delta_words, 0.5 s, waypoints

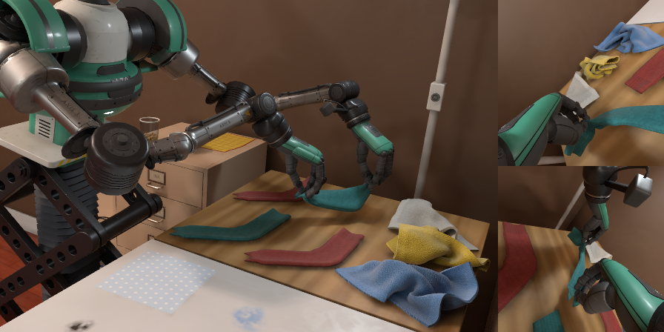R 150 419 1069, 9 100 0, 98 -9 16, 0, tips 15 44 122, 21 56 125, 4 55 124, -12 53 122, -27 55 109. L 311 415 1139, 0 100 0, -76 0 64, 0, tips 19 -49 121, 27 -58 126, 4 -53 124, -13 -50 122, -27 -52 109. Base. Camera 670, 2 33 94, 100 -7 0

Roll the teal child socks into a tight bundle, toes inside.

R left 48 up 2 near 43 cw 4t502510496i499492497m500498499r500500500l500500500 L left 45 up 3 near 55 cw 4t502474483i493522489m501507496r500500500l500500500 B500500500
